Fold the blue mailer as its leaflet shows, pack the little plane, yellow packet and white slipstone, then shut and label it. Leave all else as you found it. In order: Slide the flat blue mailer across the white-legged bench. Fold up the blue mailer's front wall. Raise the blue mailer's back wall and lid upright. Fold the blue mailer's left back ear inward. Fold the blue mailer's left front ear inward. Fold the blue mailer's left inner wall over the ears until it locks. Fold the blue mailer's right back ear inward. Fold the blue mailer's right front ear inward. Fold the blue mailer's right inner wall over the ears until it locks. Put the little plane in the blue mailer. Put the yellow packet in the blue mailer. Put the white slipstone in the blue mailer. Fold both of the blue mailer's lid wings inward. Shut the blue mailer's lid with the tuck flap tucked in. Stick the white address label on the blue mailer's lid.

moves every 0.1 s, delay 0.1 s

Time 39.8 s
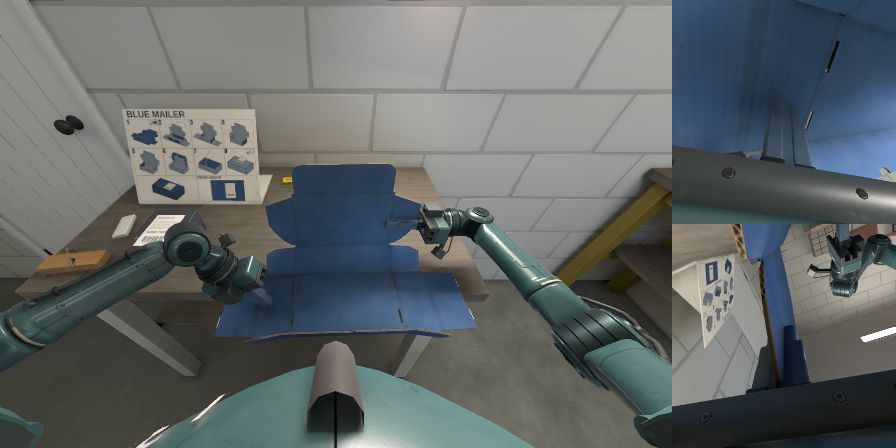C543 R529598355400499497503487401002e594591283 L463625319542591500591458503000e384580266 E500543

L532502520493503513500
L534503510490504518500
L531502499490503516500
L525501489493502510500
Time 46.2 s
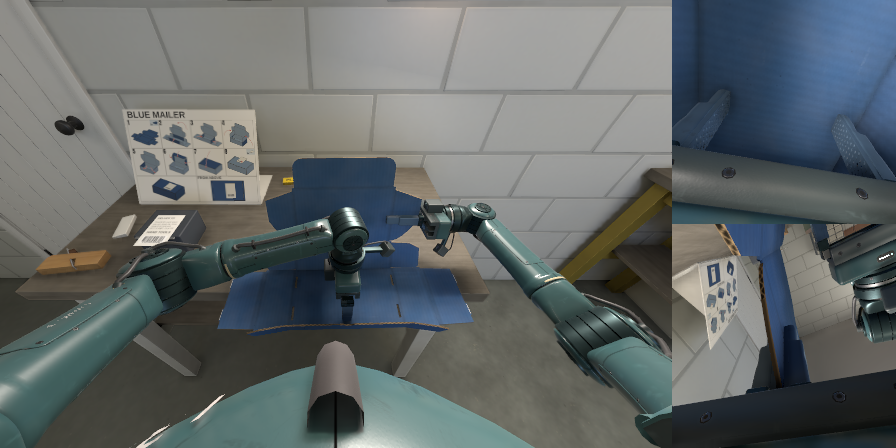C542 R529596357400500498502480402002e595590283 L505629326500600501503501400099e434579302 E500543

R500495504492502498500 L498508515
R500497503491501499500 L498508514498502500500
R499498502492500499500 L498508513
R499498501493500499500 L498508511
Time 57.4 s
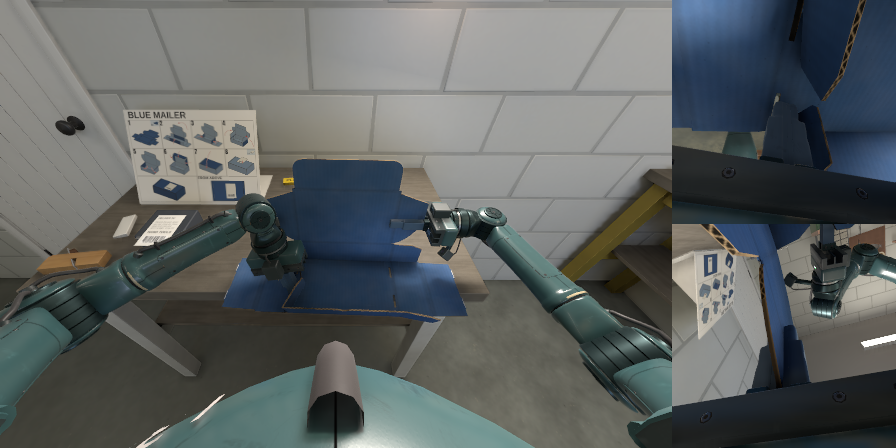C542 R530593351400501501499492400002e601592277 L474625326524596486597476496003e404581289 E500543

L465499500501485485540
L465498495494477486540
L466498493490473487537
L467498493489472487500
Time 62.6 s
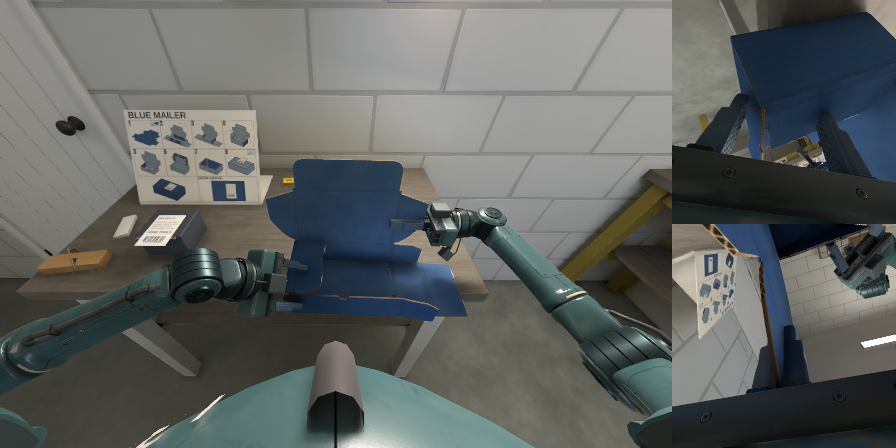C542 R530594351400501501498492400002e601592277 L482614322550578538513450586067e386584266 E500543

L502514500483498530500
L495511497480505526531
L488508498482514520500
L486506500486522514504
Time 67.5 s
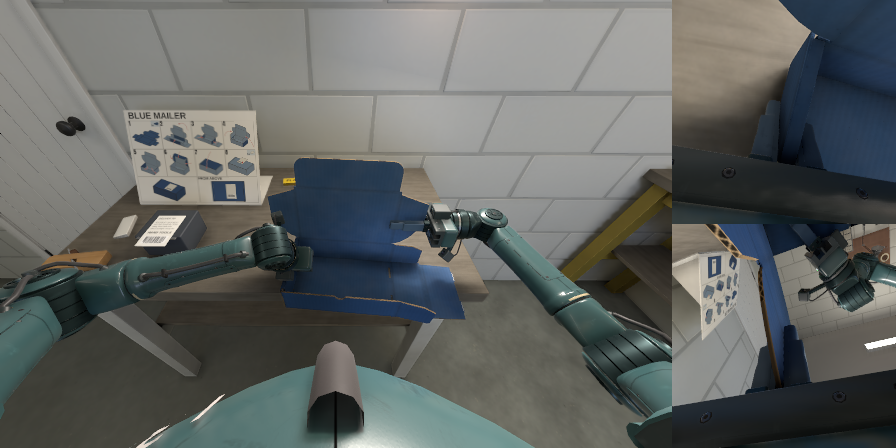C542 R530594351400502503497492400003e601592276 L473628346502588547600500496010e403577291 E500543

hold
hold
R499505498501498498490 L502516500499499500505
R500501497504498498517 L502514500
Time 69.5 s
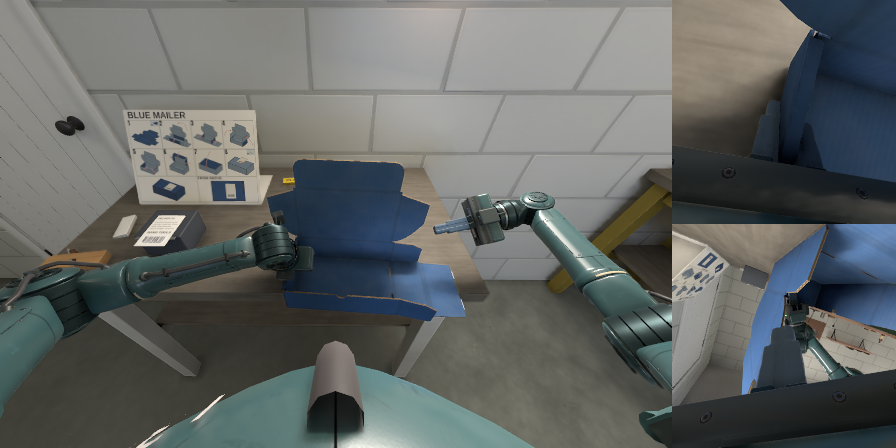C542 R558602352405529493523557421000e606582281 L473628345501588547600500496010e403577291 E500543

R502516506531490489500
R501516507531491489500
R500518507532491489500
R498520507530491489500
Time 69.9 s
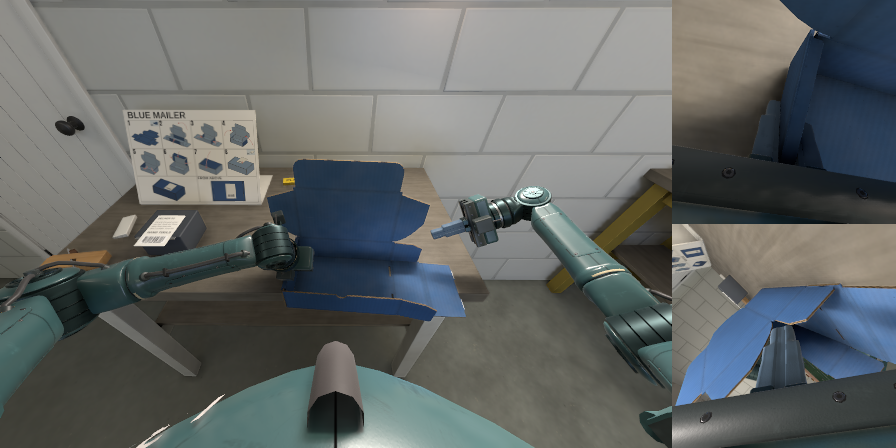C542 R559608354411546497543580458000e606582281 L473628345501588547600500496010e403577291 E500543

R489526506524493491500
R480531504516496494500e496512493
R478528493510501498500e502515481
R481521481507507500500e512515465
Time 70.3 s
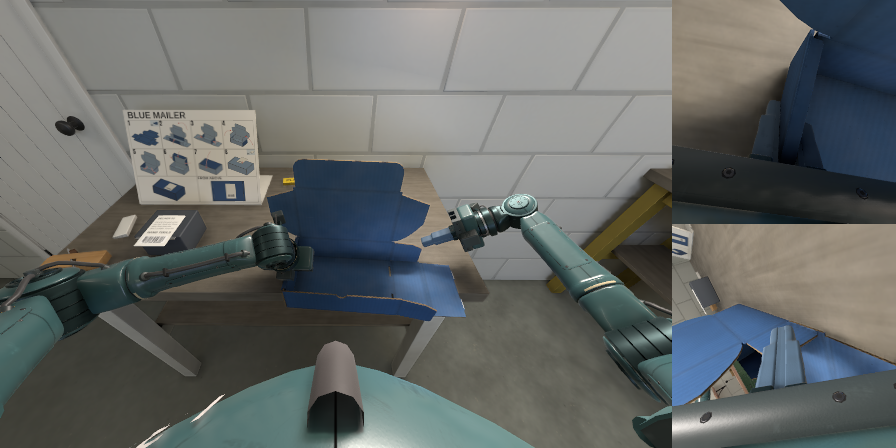C542 R554618356417555506555583493000e606586278 L473627345501588547600500496010e403577291 E500543

R486513473508513498500
R487506470510516495500
R484503473509516491500
R481500481506515487500e519486480
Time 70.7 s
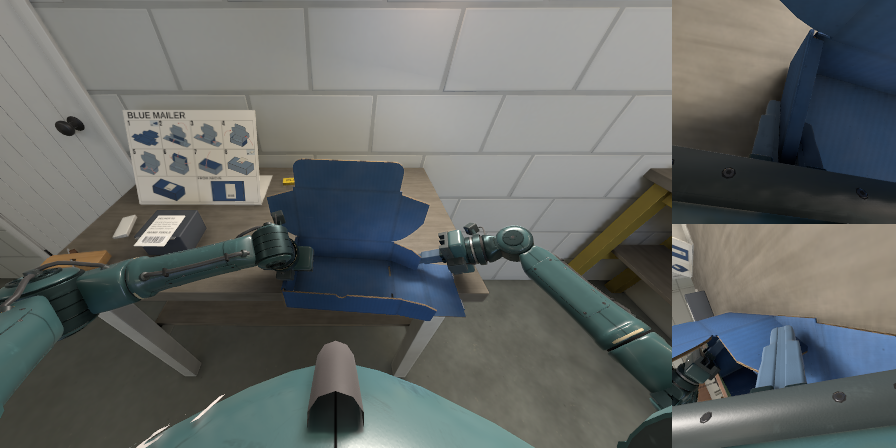C542 R547624345422556527557582495000e614590259 L473628345501588547600500496009e403577291 E500543

R478498486504514485500
R473497492502513483500
R469498500499512478500
R472497511498510479500
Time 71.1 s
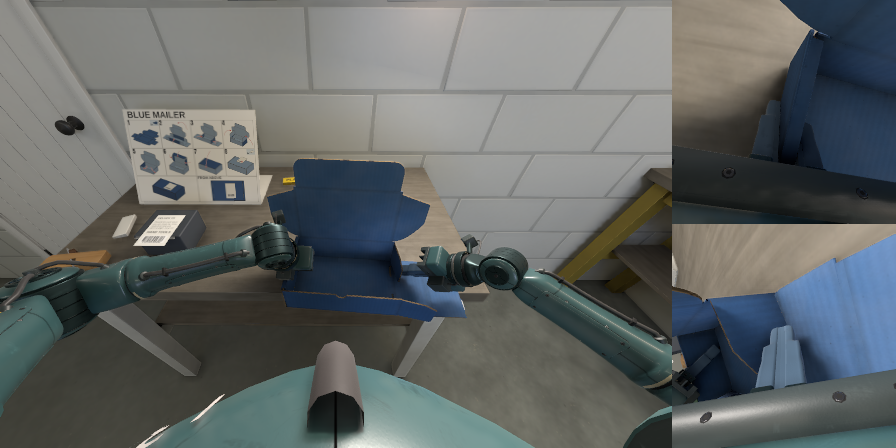C542 R538623338444569546572568487000e617588255 L473627345502588547600500495009e403577291 E500543

R478497518499507485500
R483499522499504492500
R486500523
R491501519
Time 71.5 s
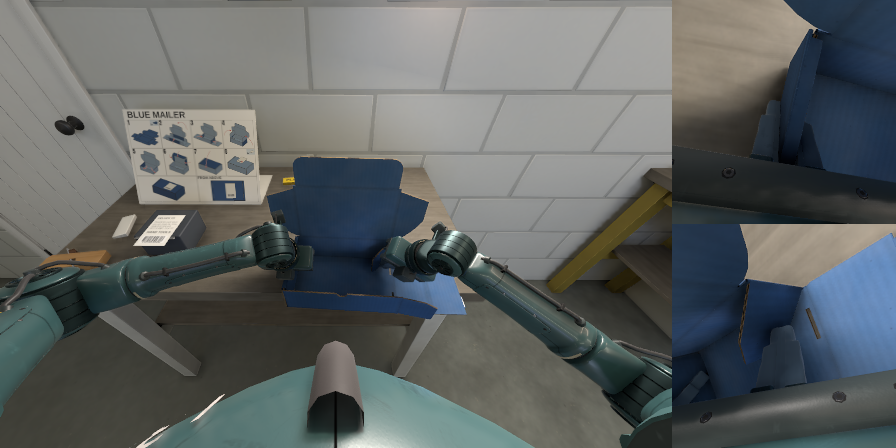C542 R528622345467580550584549477000e601596271 L473627346501588547600500496009e403577291 E500543

hold
R501501497
R506501485
R513501480500499501500
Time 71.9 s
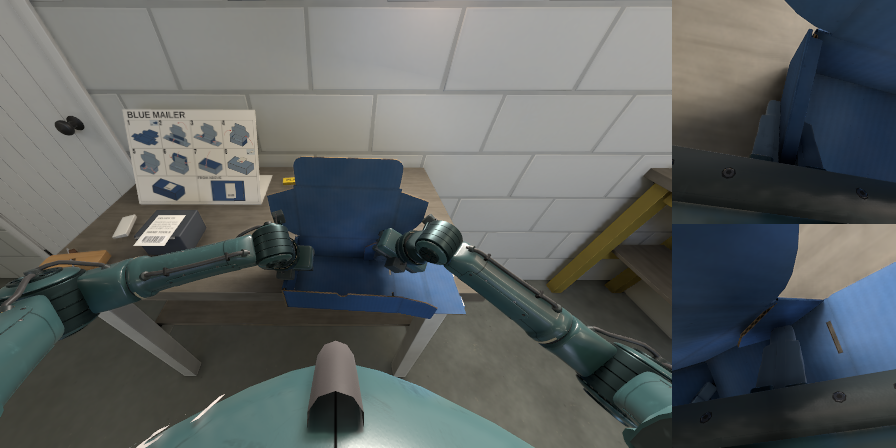C542 R526622347466580550584549478000e600596272 L473627345501588547600500496009e403577291 E500543

R519501481499497502500
R518501486499497503500
R509501494
hold
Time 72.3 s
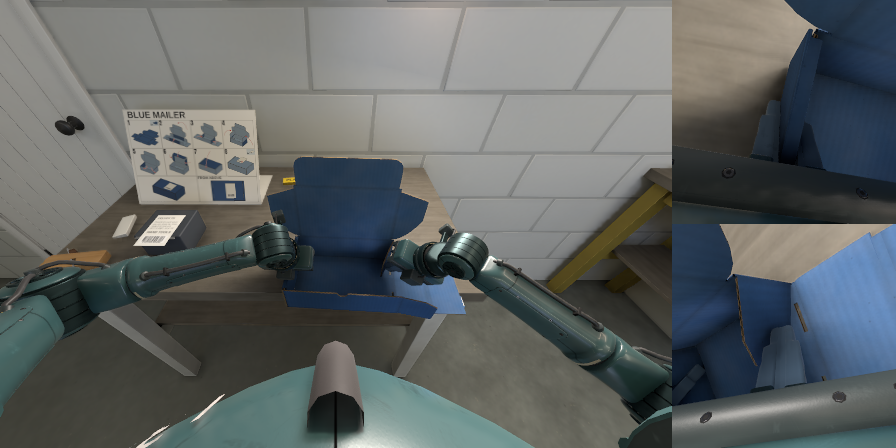C542 R533622339463579549583551480000e608593264 L473627346501588547600500496009e403577291 E500543

hold
hold
R500501501
R502501500500499500500
R514502497499496503500
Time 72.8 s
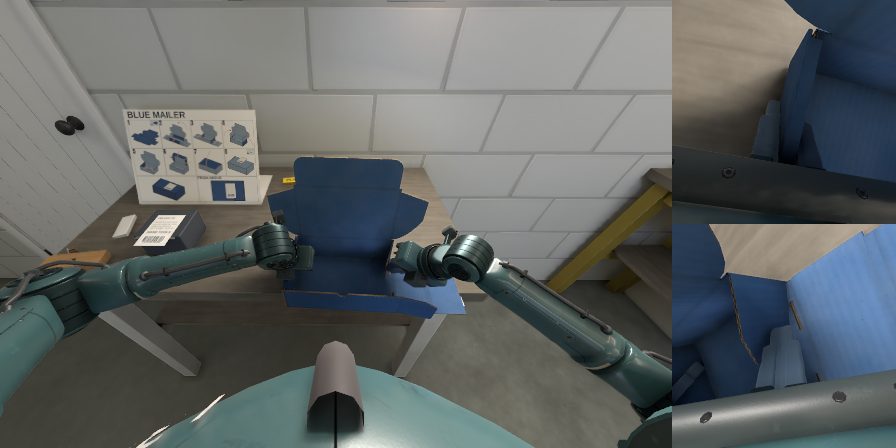C542 R533622339462579548583552480000e609593264 L473627346501588547600500496009e403577291 E500543

R528502491498493506500
R535501479495491504500
R535499468492489500500
R532499460490488498500
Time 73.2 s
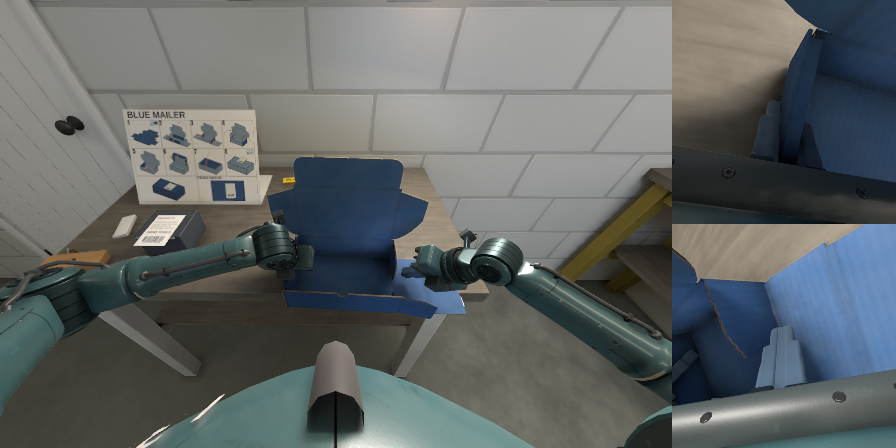C542 R543622334454579542582555485000e619585256 L473627346501588547600500496009e403577291 E500543

R528500456489488497500
R520502451488489495500
R510503448488490495500
R498504448487492495500
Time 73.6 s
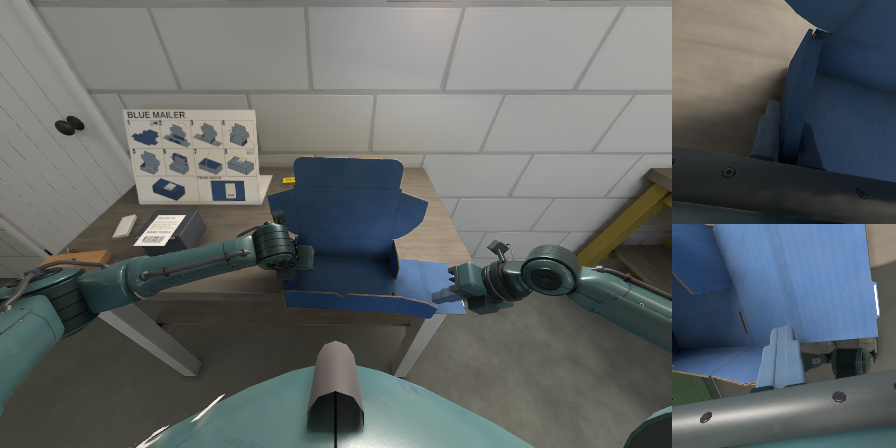C542 R555622315453585522586550492000e630568247 L473627346501588547600500496009e403577291 E500543

R488505453488494495500
R474506472492497496500
R465507494
R477505518
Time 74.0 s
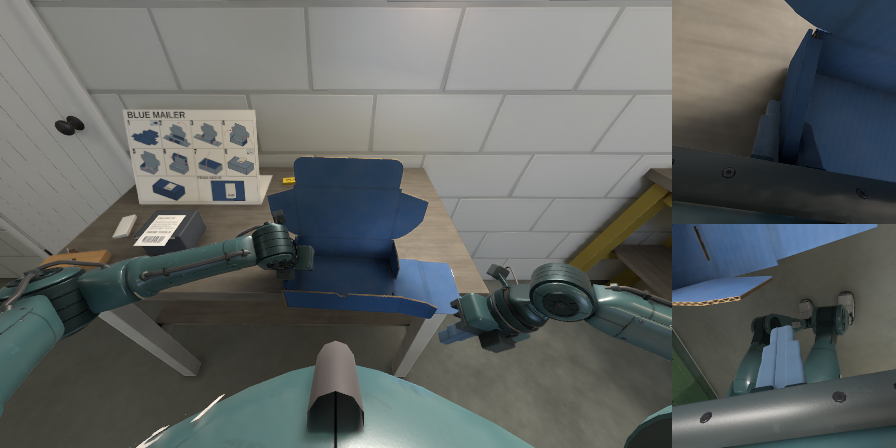C542 R550623296457590505590543493000e631566246 L473627346501588547600500496009e403577292 E500543

R495504534499500500500
R502503542
R499503542
R490503538499499498500
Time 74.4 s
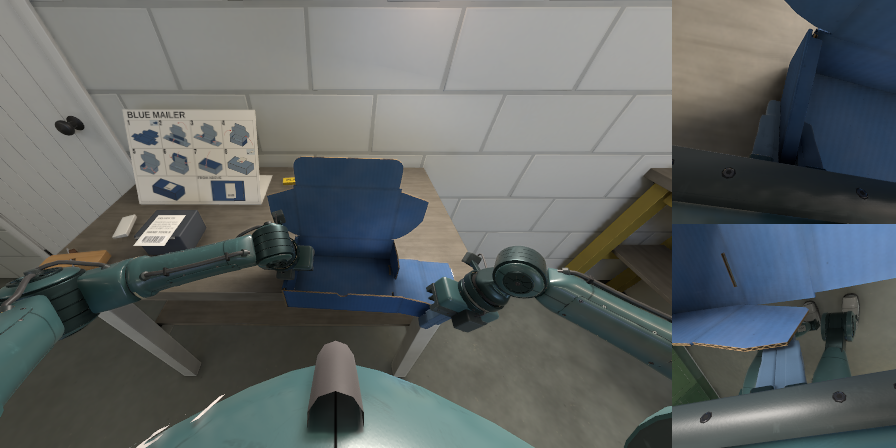C542 R545625307458591503590542492000e623579255 L473627345501588547600500496009e403577291 E500543

R479503534497499495500
R468503525491498489500
R464504514487497483500
R466502502488497484500
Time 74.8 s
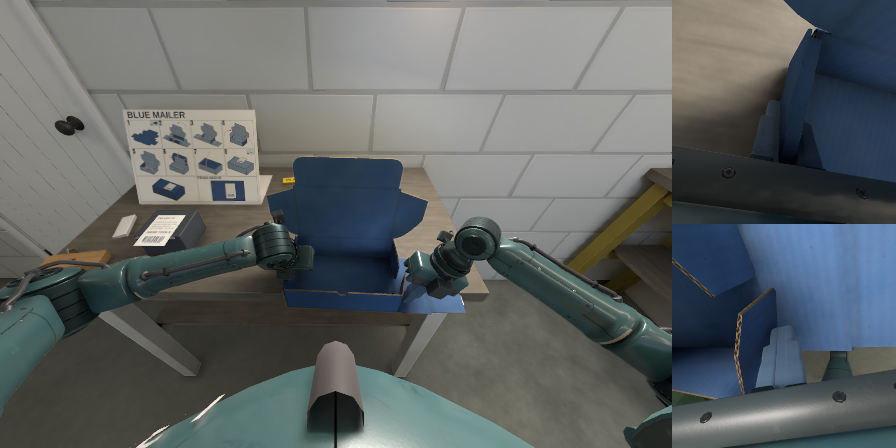C542 R535626321468595494595531492000e604588278 L473627346501588547600501497009e404577292 E500543

R470502493492498490500
R478502485496499496500
R484502482
R492501487
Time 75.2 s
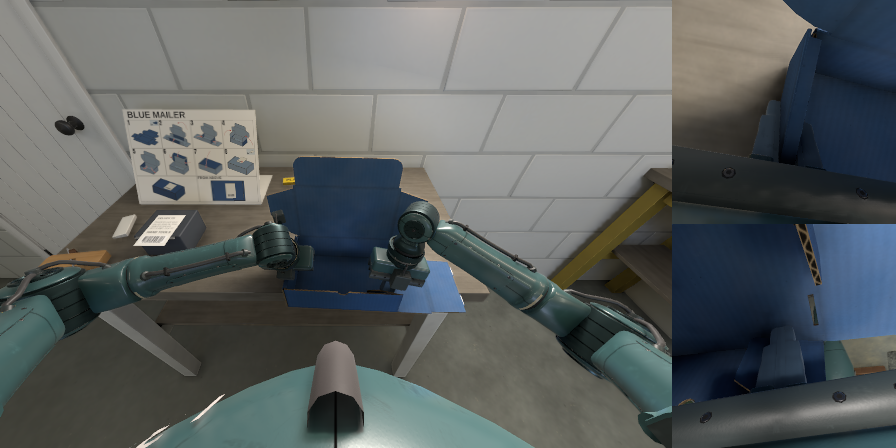C542 R525626319482597484598517492000e595589284 L473627345501588547600501497009e404577291 E500543

R497501495
R505501506
R512501514499500501500
R519500517501501503500
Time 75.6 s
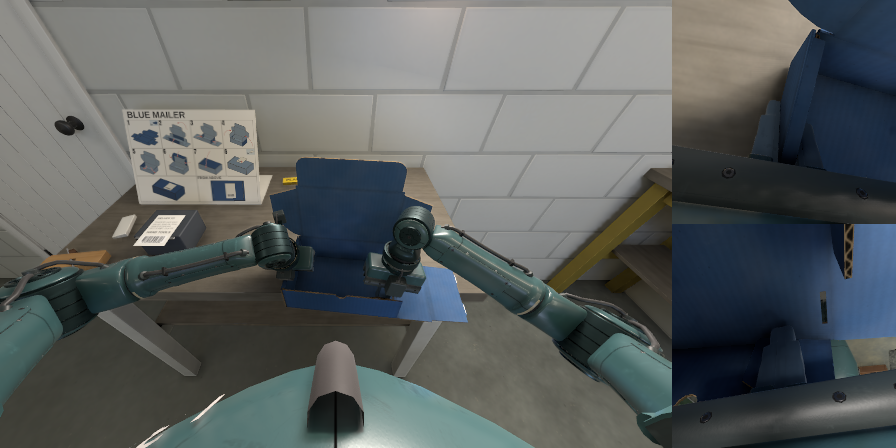C542 R524626316482597485598517492000e595590284 L474627345503588546600500494010e403577291 E500543

R522499515504501505500e521491490
R527499509507502508500
R531499502510503511500
R539499497512504513500
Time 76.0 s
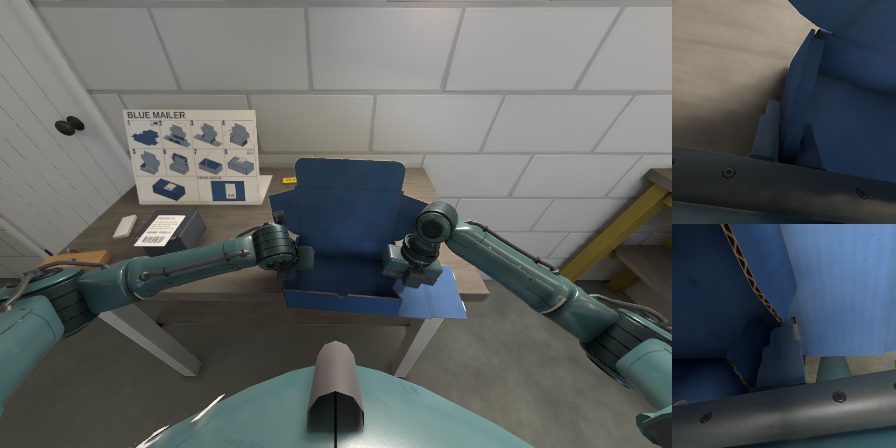C542 R533626322474596490596525492000e603587279 L474628345502588547600500495010e403577291 E500543

R546498494513505514500
R551498492513507514500
R551498491513507514500
R550497492513507513500
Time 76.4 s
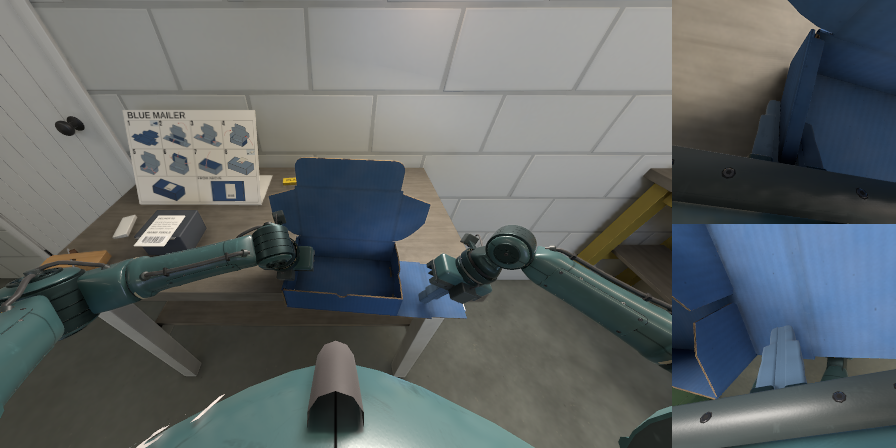C542 R551625319455589509588546491000e623578256 L474628345502588547600500496010e403577291 E500543

R545497493512506512500
R538498495510505510500
R530499497508505508500
R525500498507504506500
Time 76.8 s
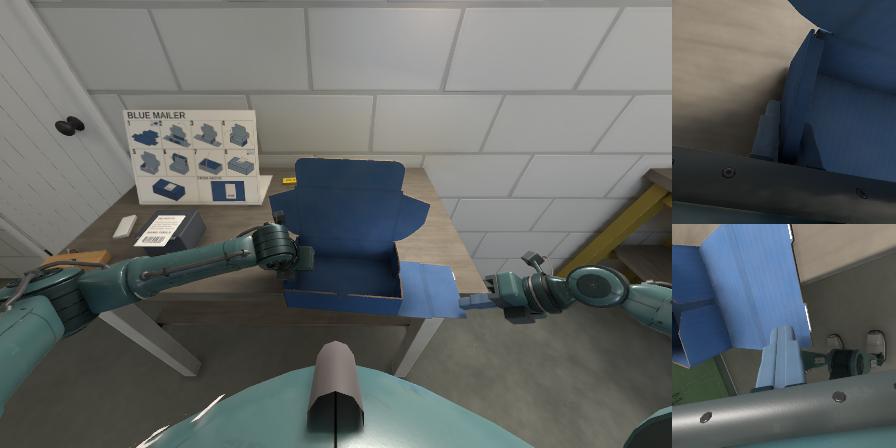C542 R570624315441576528578563492000e635551240 L474628345502588547600500496010e403577291 E500543

R524500497506504505500
R523500497505504505500
R514500499
R504500501
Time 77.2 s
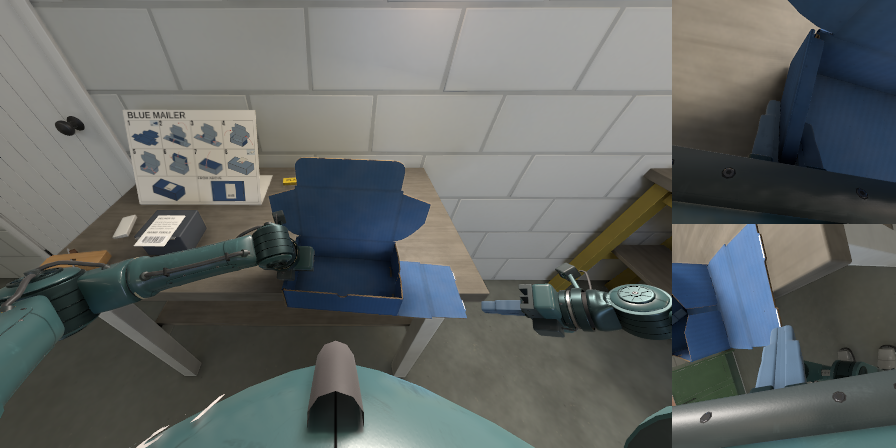C542 R580623314437568538571570493000e635536241 L474628345502588547600500496010e403577291 E500543

hold
R499500501500500500500
hold
hold
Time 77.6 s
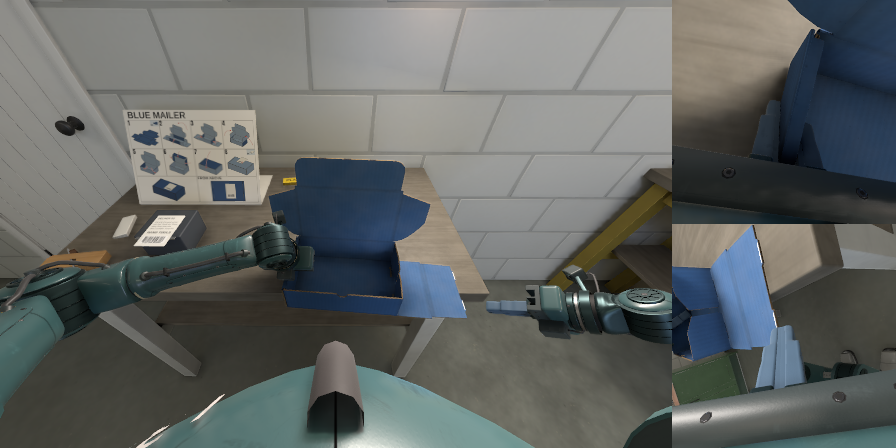C542 R581623314437567539570571494000e635535241 L474628345502588547600500496010e403577291 E500543

hold
hold
R499501502
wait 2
R500504501
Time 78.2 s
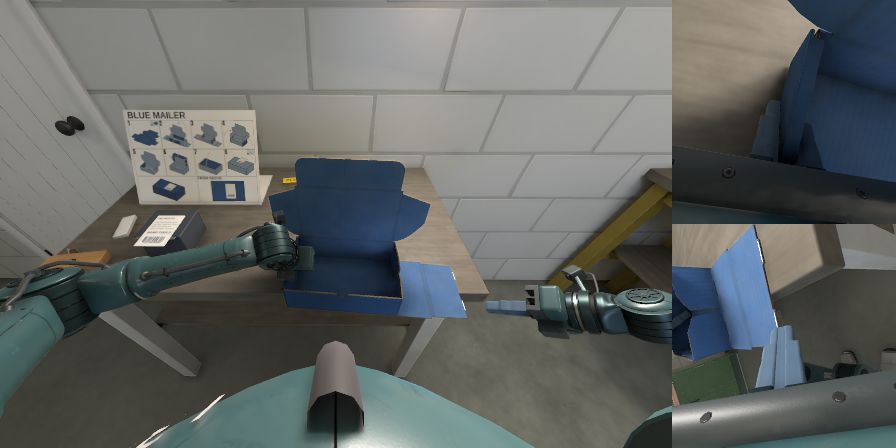C542 R581623314437566540570571494000e635535241 L474628345502588547600500496010e403577291 E500543

R500521502501501500500
R500539502
R493544503501502500500
R484536504501502500500e496541499
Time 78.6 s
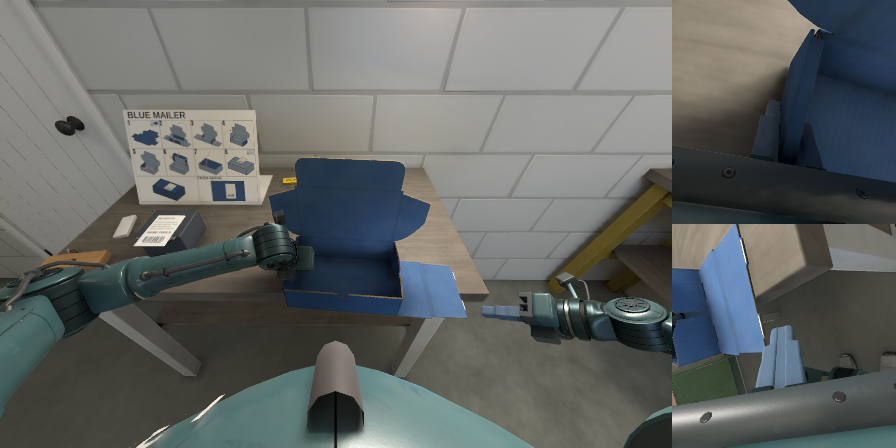C542 R581631314437566541570571494000e635544240 L474628345502588547600500496010e403577291 E500543

R473519505
R468503506
R477485505500499500500
R489473505499499500520
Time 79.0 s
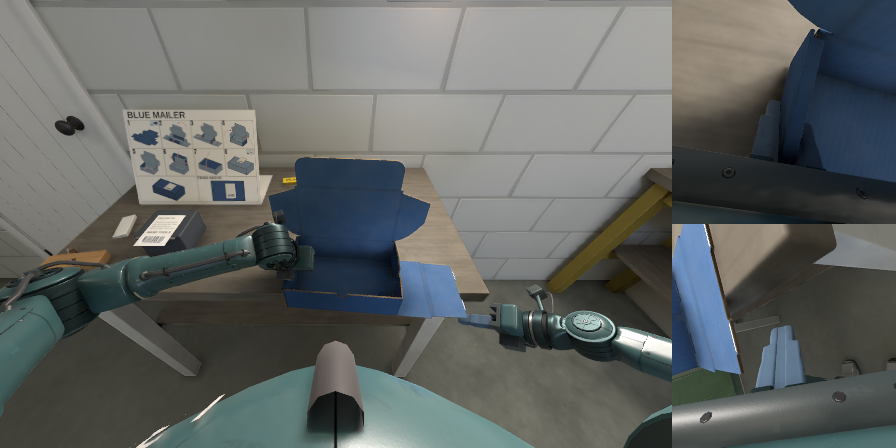C542 R571640316437566542570571494000e634557241 L474627345502588547600500496010e403577291 E500543

R496467504498498500500
R494466505497498501500
R489466508496496501500
R483467511495495501527
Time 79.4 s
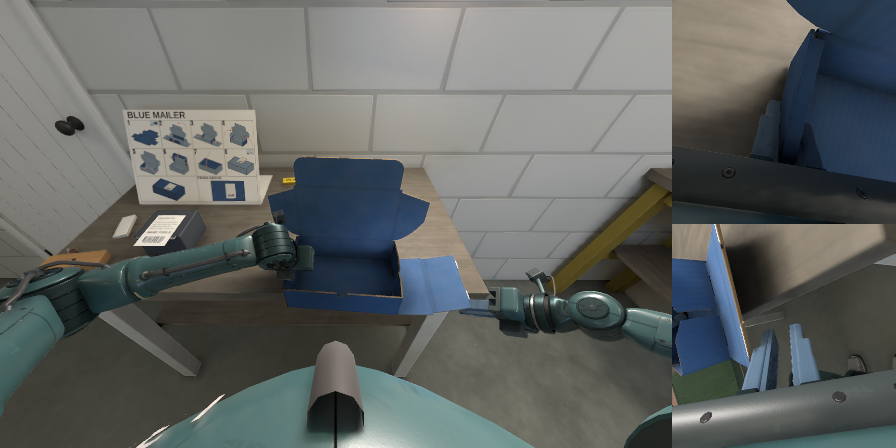C542 R568627317436566539570571494018e635550241 L474627345502588547600500496010e403577291 E500543

R476472515496495503500
R471478517498497505523
R466484516499499506500
R463487514500500507500
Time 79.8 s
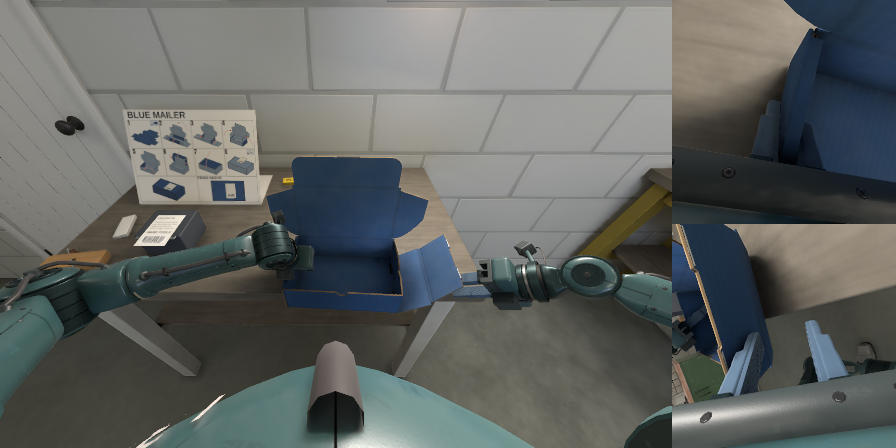C542 R559615322432566532568573495047e634554245 L473627345502588547600500496009e403577291 E500543

R462491511500500507495
R463493508500500507500
R464495506500501505500
R467498505500501502507e491514518
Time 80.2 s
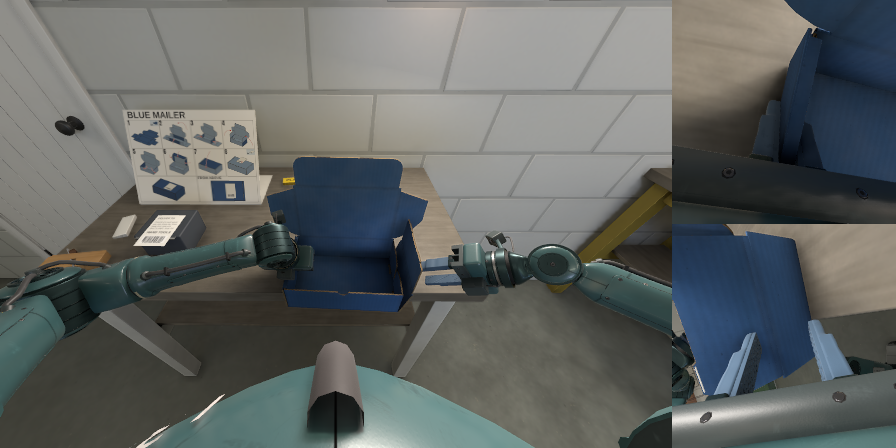C542 R543610326426559531561579495047e630564251 L473627346501588547600501497009e404577292 E500543

R472502503499499490500e489509527
R479506502497499476504
R485510501496500468500
R491512502496501466500
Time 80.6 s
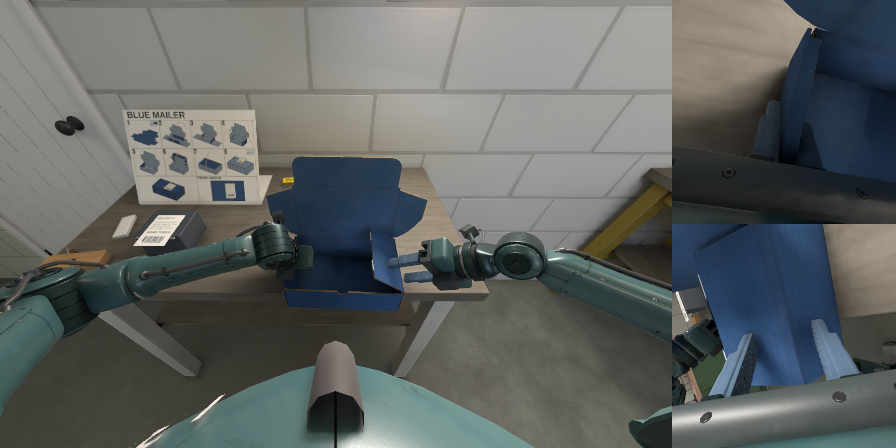C542 R532610327435569530572570495052e625569262 L473627346501588547600501497009e403577292 E500543

R494514502496501465500
R495515502497500468500
R496511501498500480500
hold
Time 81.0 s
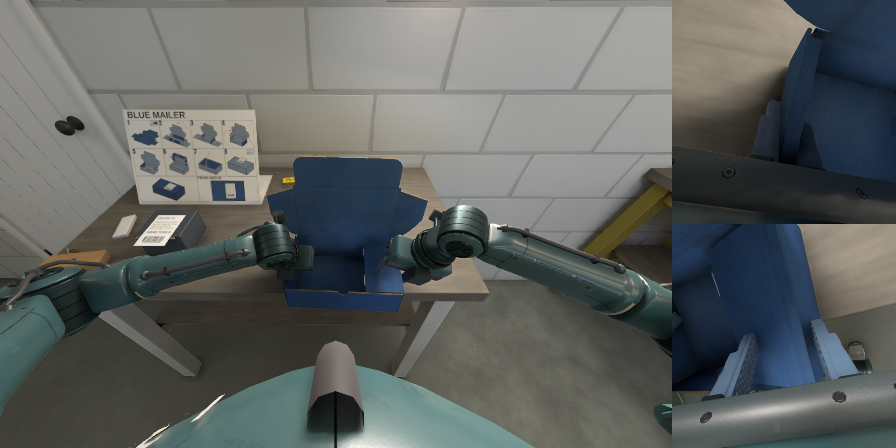C542 R530614328476593528596527492052e611574282 L473627346501588547600501497009e404577292 E500543

hold
hold
R499508505501500495491
R501512510504500489488
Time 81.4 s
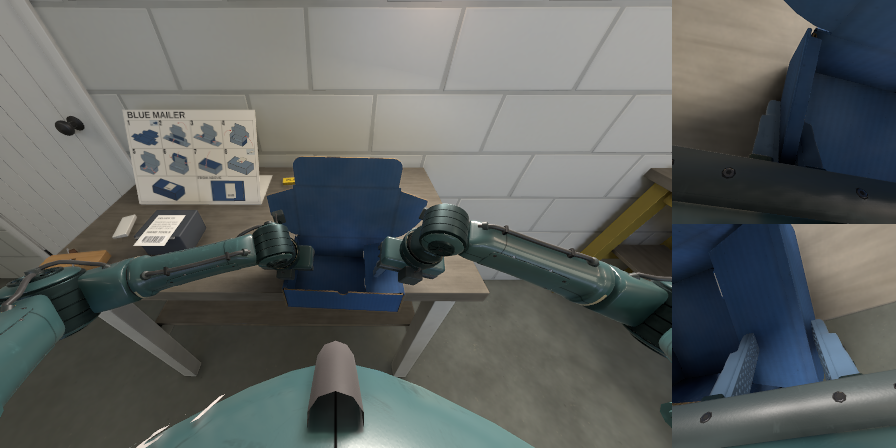C542 R530614328482594528597521491052e608574285 L473627346501588547600501497009e403577292 E500543

R502515515506500487500
R500517517507500489493
R501519520507500492500
R502519521507500495500
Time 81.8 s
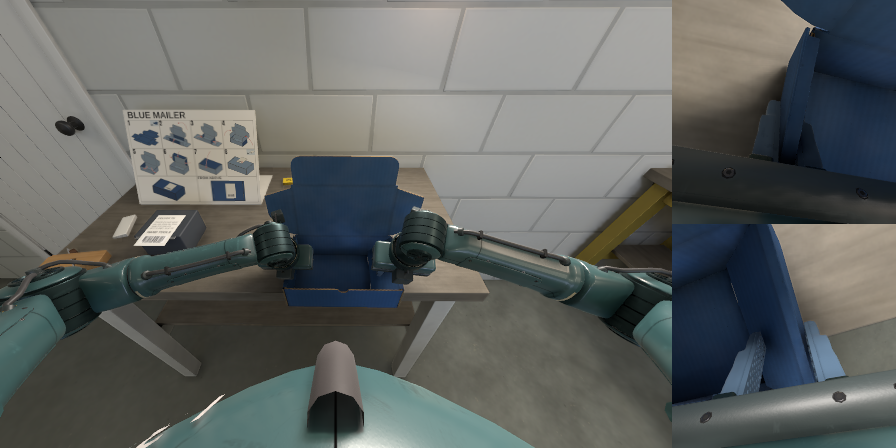C542 R531618333499593537600504491039e603576290 L472627346499589546600501499009e404577292 E500543

R504520521507500497500
R505518519506500499491e500502498
R505512512503500499493
R502509506501500499490
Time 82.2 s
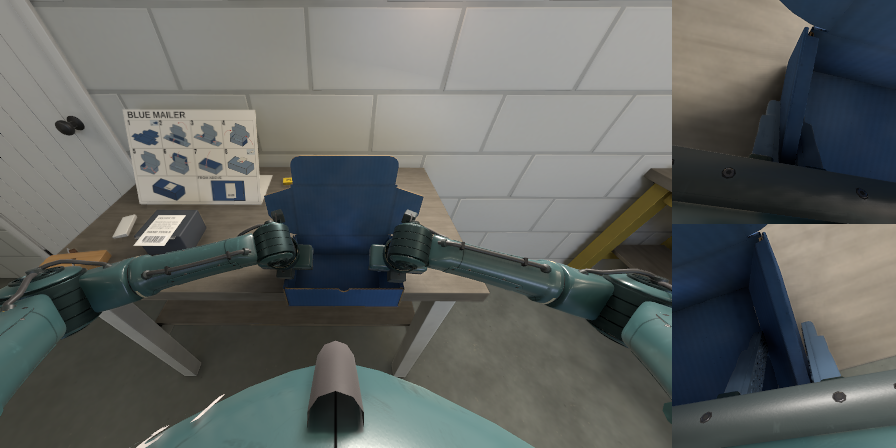C542 R532624340503589546600501491031e601577290 L472627346499589546600501499009e404577292 E500543

R504508503500500499490
R505506501499500499490
R505505501498501498490
R505504500498501497490
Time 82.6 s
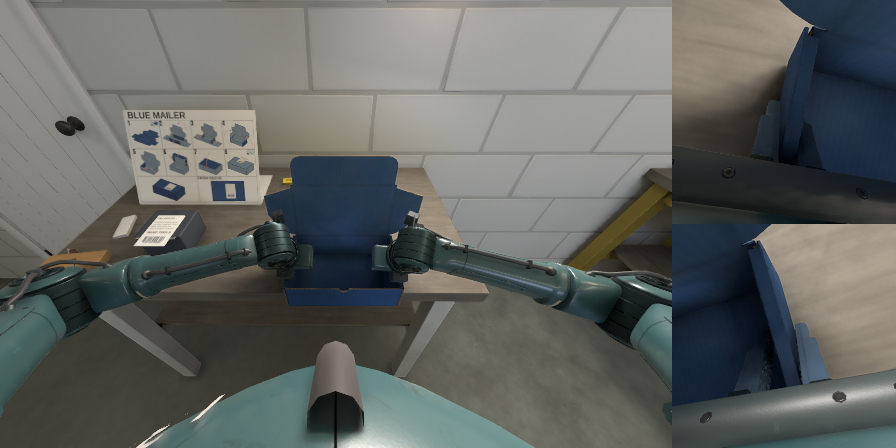C542 R533624342501588548600503493023e603577289 L472628346499589546600501499009e404577292 E500543

R505504501499501497490
R503504501499501498491
R501502501498501498493
R500500501498501498495
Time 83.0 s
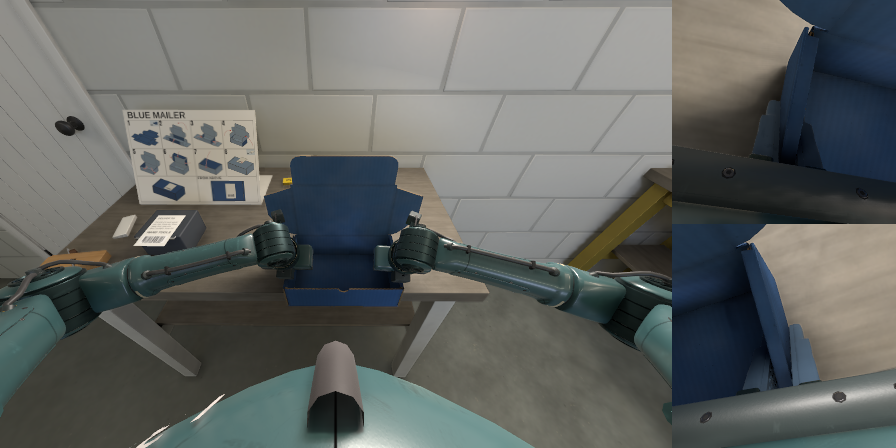C542 R534624341502588548600502493011e604576288 L472628346499589546600501499009e404577292 E500543

R500500501498502498495
R500501502498503499495
hold
hold
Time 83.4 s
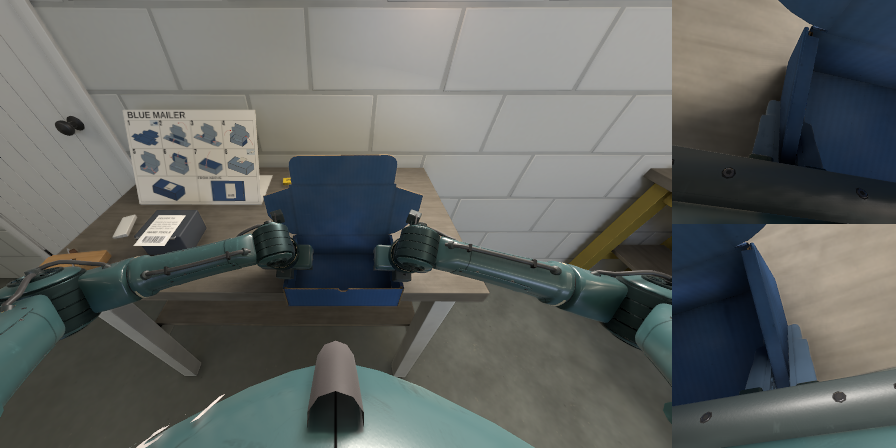C542 R534624341502588548600501494010e604576288 L472628346500589546600501498009e404577292 E500543

R500507502499503499506
R500512502
R500516501
R500519501498503498506
R500524501
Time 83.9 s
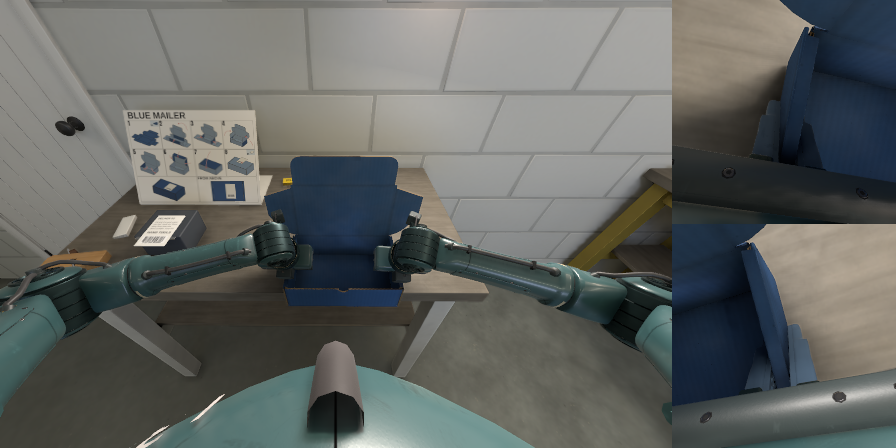C542 R534625342501588548600502494010e604577288 L472628346499589546600501499009e404577292 E500543

R500527501498503498506
R501524500
hold
R500521500499502498500
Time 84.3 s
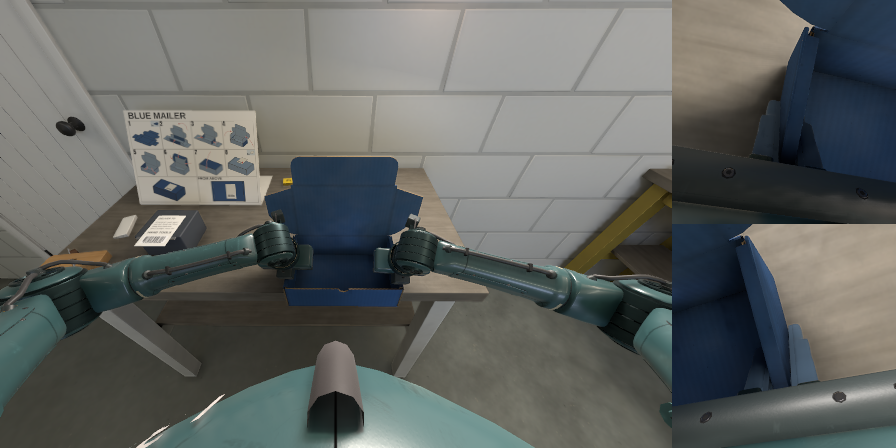C542 R534627342501588547600502494011e603578288 L472628347499589546600501499009e404577292 E500543

hold
hold
R500510501 L503506500
R501502503 L503500503
R505497511 L507496512
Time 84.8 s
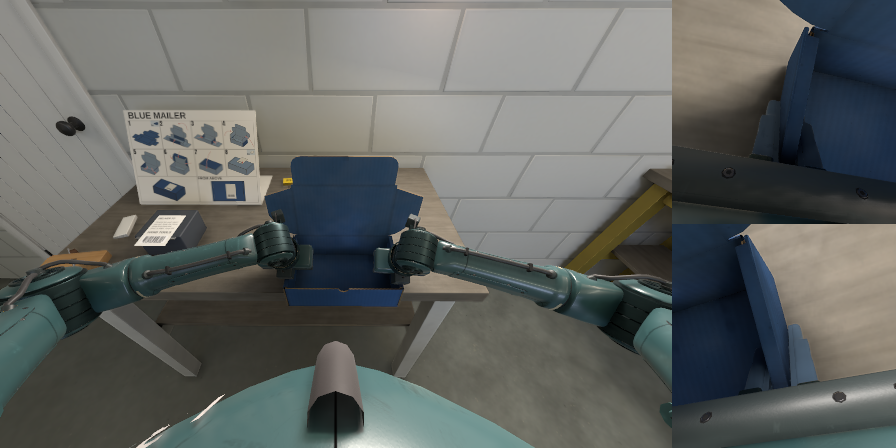C542 R535627342501588547600502494011e603577288 L472627346499589546600501499009e404577292 E500543

R510494521 L512494520e511494510
R515496528 L516494526e518493514
R517500531 L519498529e523496515
R515505527 L516502525
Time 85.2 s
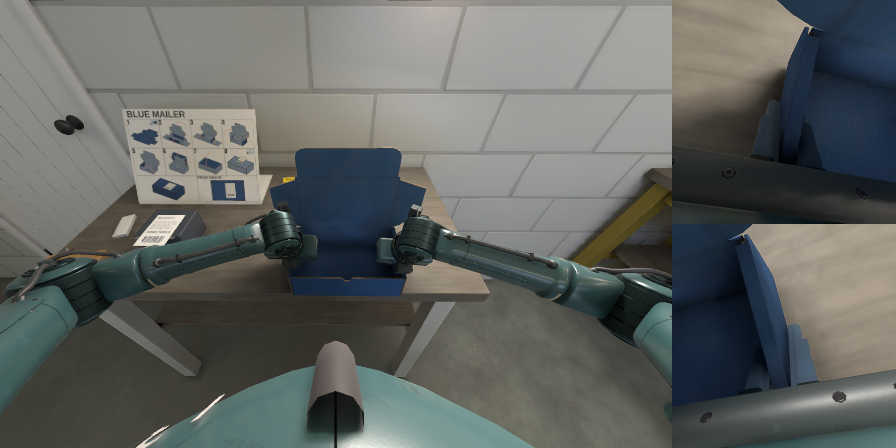C543 R538625348502588547600501493010e603575288 L476626353500588547600501498009e408575295 E500543

R510507519 L512505517
R506505510 L507503508
hold
hold
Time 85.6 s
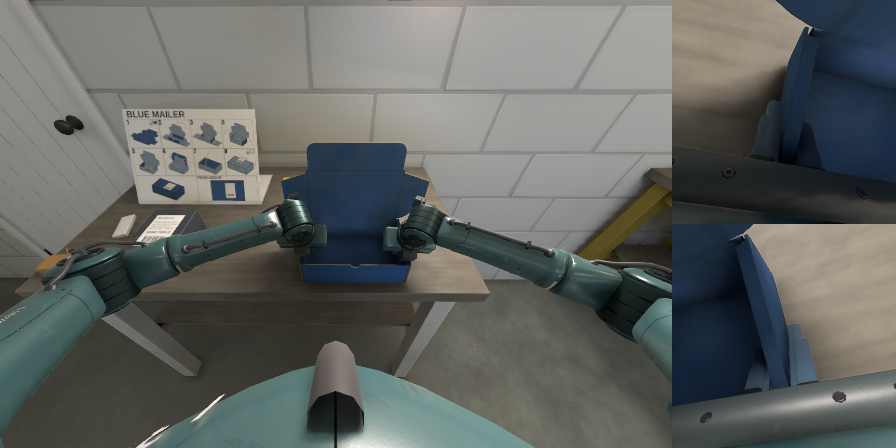C543 R542626356502589546600501494010e603575289 L480627361500589546600501498009e415575299 E500543

hold
R501502500500502499518 L503501499500501498519
hold
hold
